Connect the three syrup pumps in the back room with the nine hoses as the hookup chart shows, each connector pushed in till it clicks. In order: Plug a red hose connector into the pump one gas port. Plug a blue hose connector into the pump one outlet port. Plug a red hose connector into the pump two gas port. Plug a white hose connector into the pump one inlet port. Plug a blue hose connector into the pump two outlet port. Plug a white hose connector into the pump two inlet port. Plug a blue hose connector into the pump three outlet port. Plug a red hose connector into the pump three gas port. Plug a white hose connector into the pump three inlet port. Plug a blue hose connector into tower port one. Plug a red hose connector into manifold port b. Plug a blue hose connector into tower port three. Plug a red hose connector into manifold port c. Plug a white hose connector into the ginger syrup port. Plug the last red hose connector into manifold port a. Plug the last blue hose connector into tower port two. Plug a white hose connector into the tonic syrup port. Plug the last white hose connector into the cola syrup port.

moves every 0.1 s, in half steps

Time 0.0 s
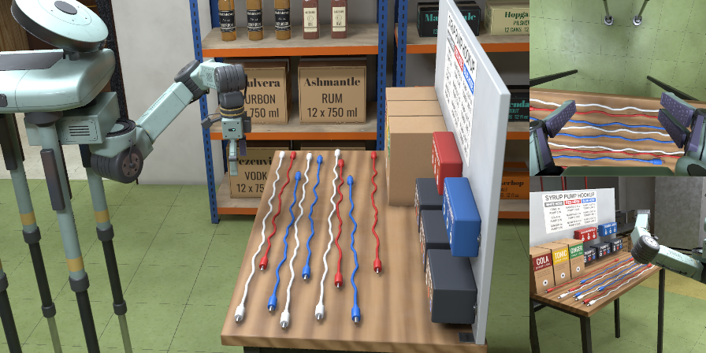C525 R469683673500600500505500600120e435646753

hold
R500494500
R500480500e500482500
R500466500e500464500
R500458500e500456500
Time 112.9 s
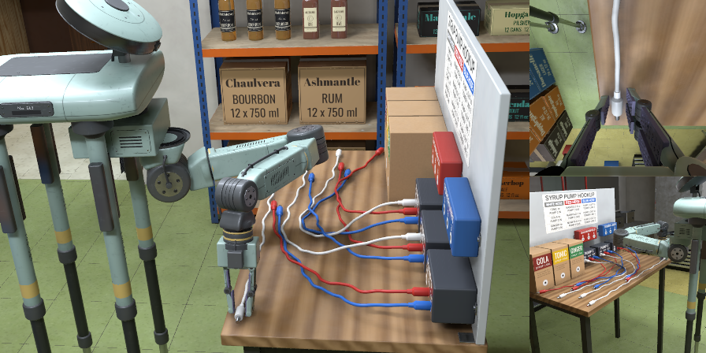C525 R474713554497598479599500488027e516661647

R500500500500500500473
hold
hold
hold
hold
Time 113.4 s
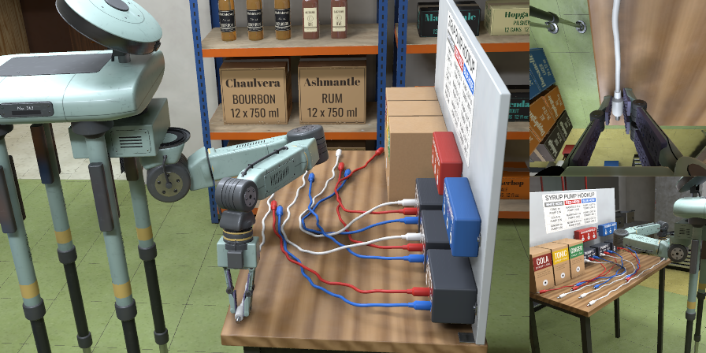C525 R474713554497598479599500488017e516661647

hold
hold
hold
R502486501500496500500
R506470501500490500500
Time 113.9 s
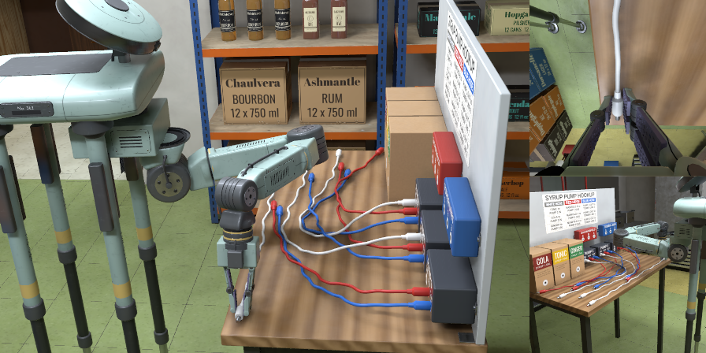C525 R474712554498598479599500489017e516660647

R516450499500482500500
R528436499500474500500
R542440501500466500500e490460515
R552454504500464500500e490466520
R563470505500464500500e491476522
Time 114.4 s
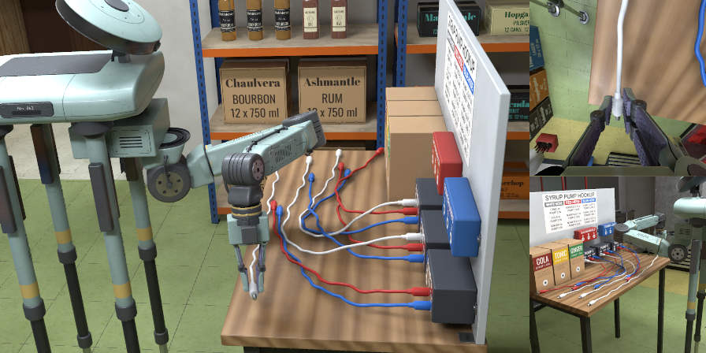C525 R483697554503598479599500514017e514652650

R567484505500464500500e493484519
R571490505500462500500e494488520
R571494507500464500500e495490518
R572496508501464498500
R572496508501464498500
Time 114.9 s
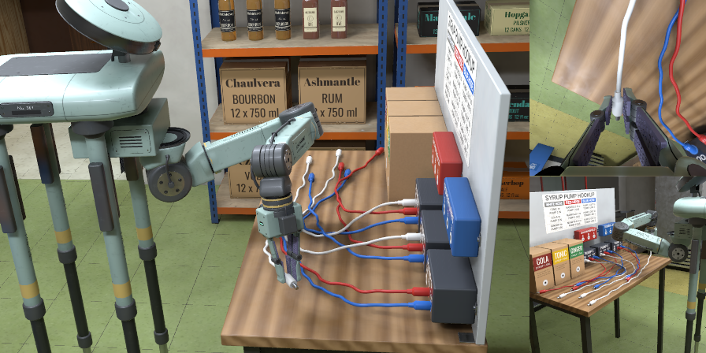C525 R502695556509598481588501547017e513649655

R571496507501464498500
R571496507500464500500e495490504
R573496506500464500500e495488504
R571496507499464497500e497492501
R571496507499464497500e497490496
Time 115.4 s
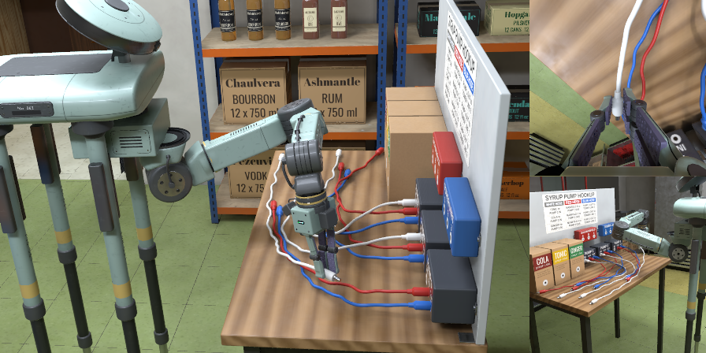C525 R520694558514598485570501571017e512647656

R573496506501464498500
R571498507500464500500
R572502508500462500500
R571510507501464498500e501498485
R571516507501464498500e502500483
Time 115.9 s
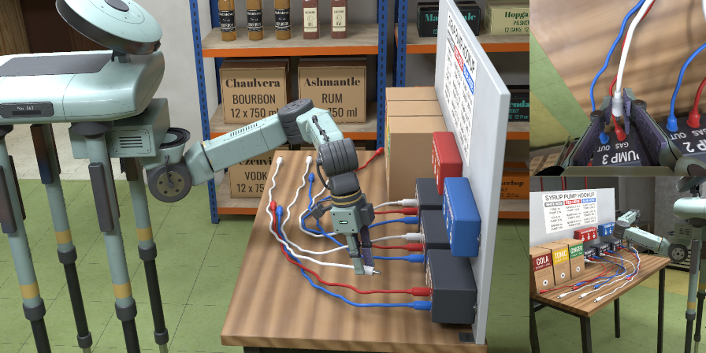C525 R541694560519598492539500592017e512646652

R569526506499464497500e505508482
R569532506498466499500e507516481
R563528504498476499500e507514479
R555518499501486498500
R539508498501492498500
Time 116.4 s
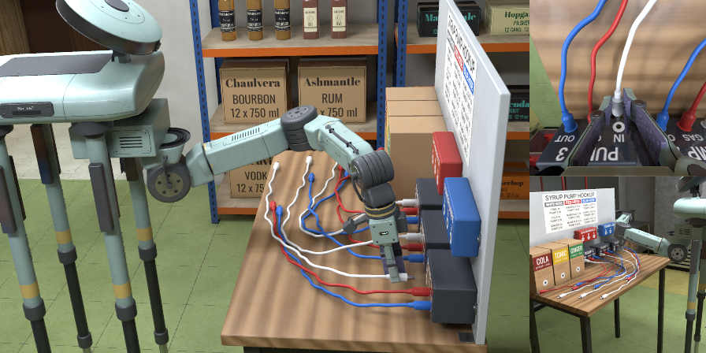C525 R559701561520598497514500599017e514649646

R523502499
R511500501
hold
hold
hold
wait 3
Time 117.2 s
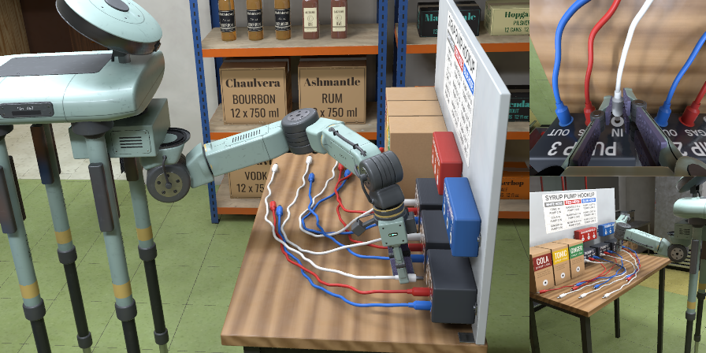C525 R562701561521598497513500599017e514650645

R505500498500498500500
R511502497
R511502497500498500500
R508500497
R507500499
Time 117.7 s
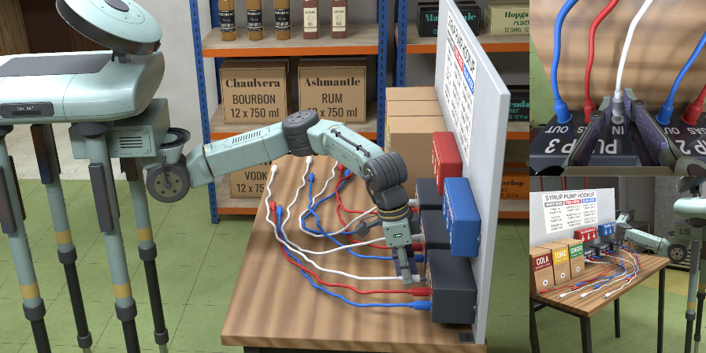C525 R564701560520598498511500599017e514651643

R507500499
R507500499
hold
hold
R510500498
R517500498
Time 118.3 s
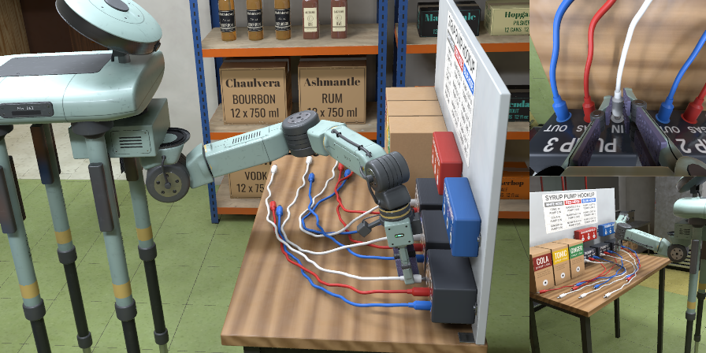C525 R565701560520598498511500599017e514651643

R520500497498500495500
R520500497
R522500496497500492500
R525500495
R527500496
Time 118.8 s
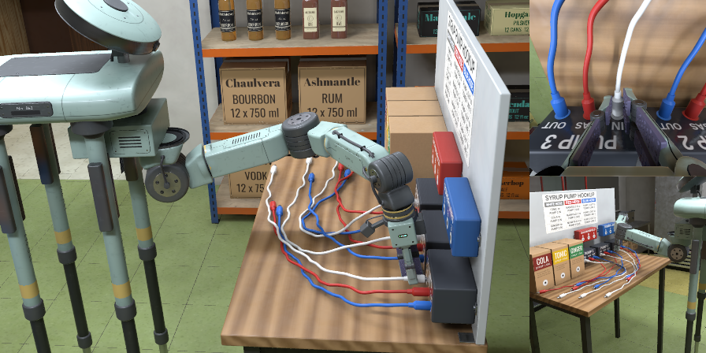C525 R567701560521598498511499599017e514652641

R527500496
hold
R520500497497500492500
R513500497497500494500
R505500498497500496500
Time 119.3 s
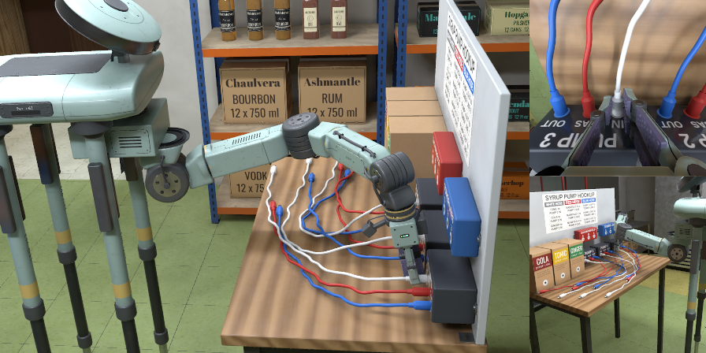C525 R568701560521598498511500599017e515652641

R498498499498500499500
R496498500e499490502
R496498500500500500500
hold
hold
R498498499
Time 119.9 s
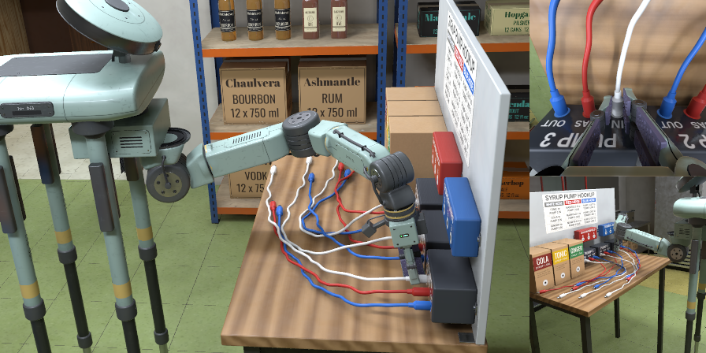C525 R568701560521598497511500599017e514651642

R501498498499500502513
hold
hold
hold
R500498500
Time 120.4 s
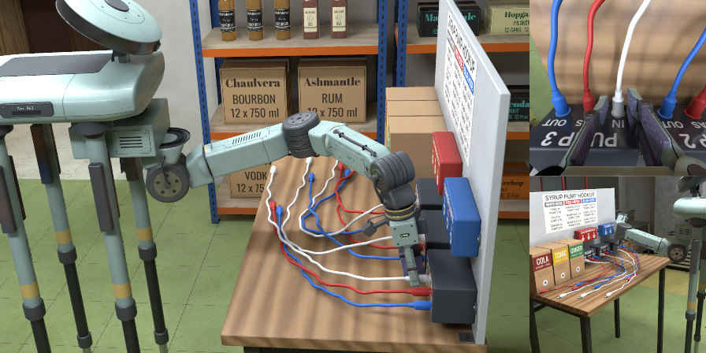C525 R568701559521598497512501599030e514651642

R497486501
R492470503500500500526
R486452509500498500500
R484442519502494501500
R479454545502486501500e487466538
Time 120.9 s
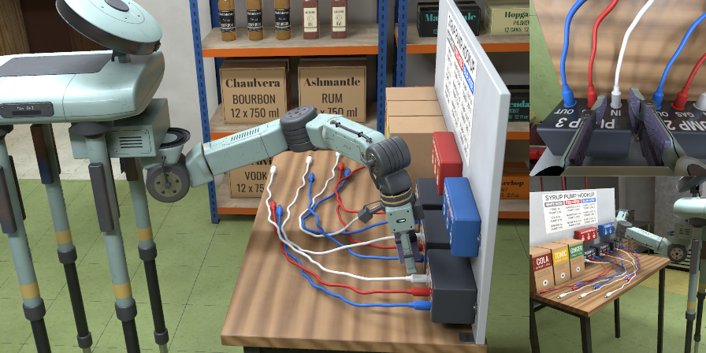C525 R566693561521598497510501599036e513647643

R476478573500480500500
R472492594500474500500
R473498601500470500500e478486590
R471500604501468503500e471484591
R470498606501470503500e467488589
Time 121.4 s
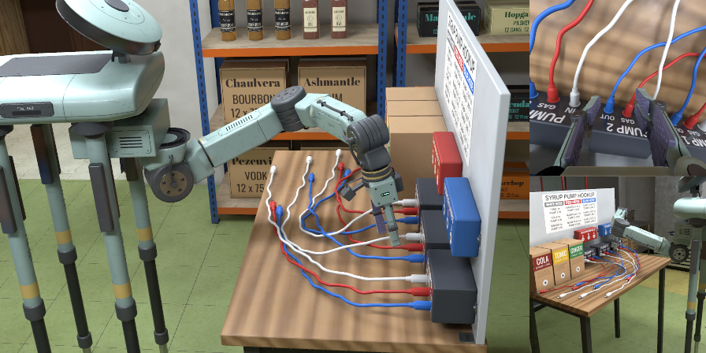C525 R558688586521598502485501599056e508641666

R469498608501470503500e463492589
R468500610501468503500e455488587
R468500610501468503500
R469498608502468501500
R469498608502468501500e443494576
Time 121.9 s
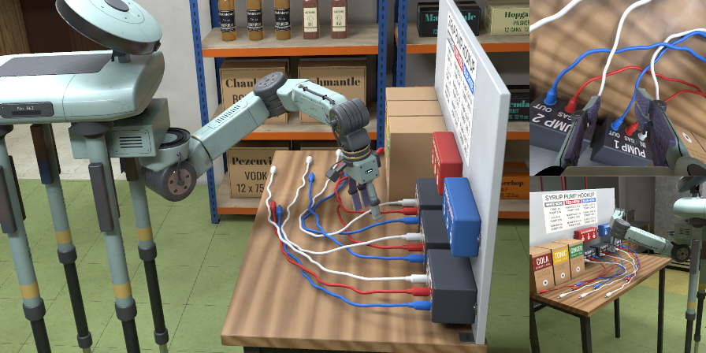C525 R550688612520598508461501592056e496639689

R469498608499468502500e438494572
R470498610499468502500e435496570
R469498608501468503500e436500564
R470500606501468503500e432500557
R469500608502468501500e429502554
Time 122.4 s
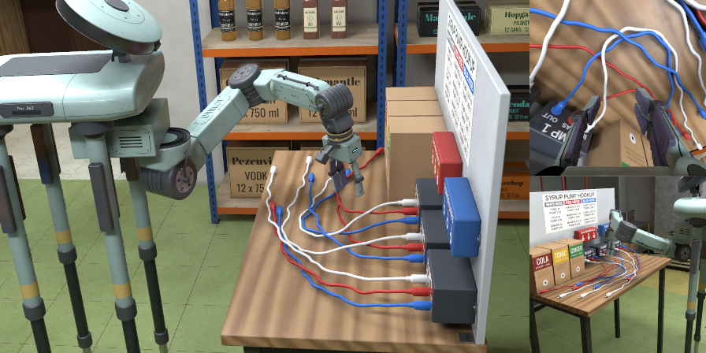C525 R541687644516598513433501574056e478638708

R470498606502470501500e430502549
R470498606502470501500e428502544
R469498603500470500500e426504538
R470498606499468502500e428506535
R471498604501470503500e433506529
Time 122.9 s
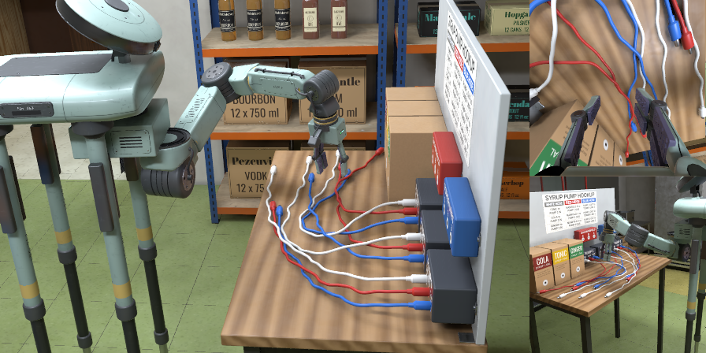C525 R533687673511598517415501552056e458640720

R470500606502470501500e433506524
R468504605502468501500e433508521
R468510605502468501500e436510519
R470526602502468501500e443518518
R473542592500470500500e451522515
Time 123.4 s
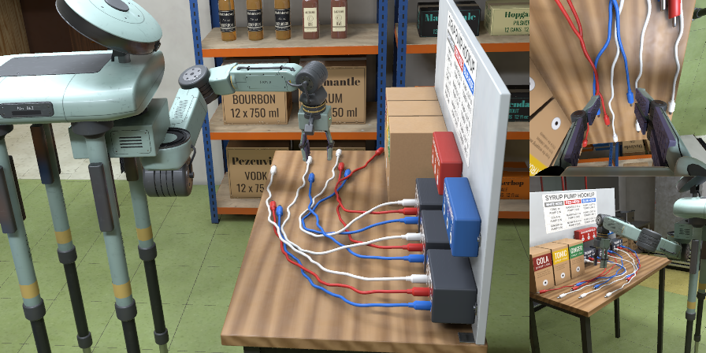C525 R525689701505598520403500525056e440643726

R479552570500478500500
R486552549502484501500
R492538528502490501500
R495524513
R497510505501498498500
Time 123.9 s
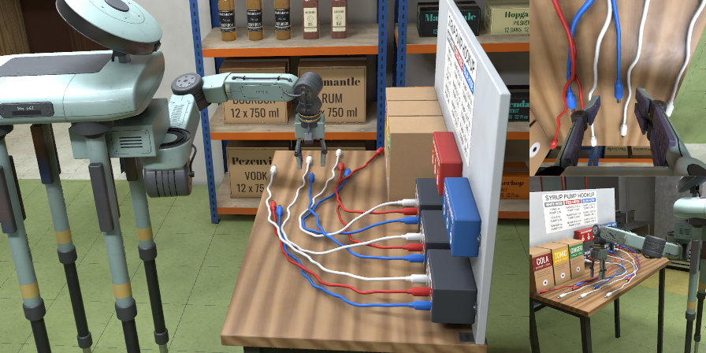C525 R522700713502598520401500512056e434649728

R499504502
hold
hold
hold
R503500499500500504471
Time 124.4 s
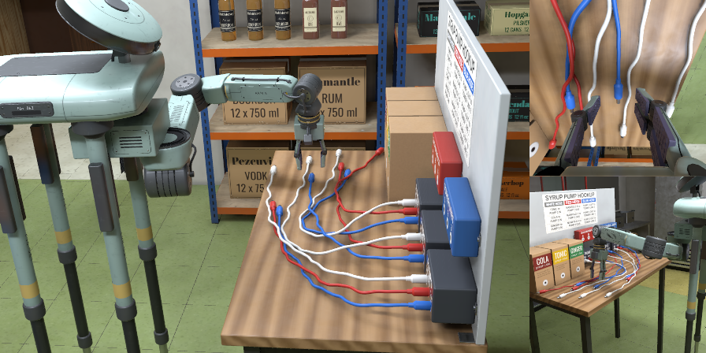C525 R521701713503598520401500511056e434649729

R504502500502500510500
R507504499502500517500
R510504498502500522500
R510506498501500523500
R510506498503500524500e556486484
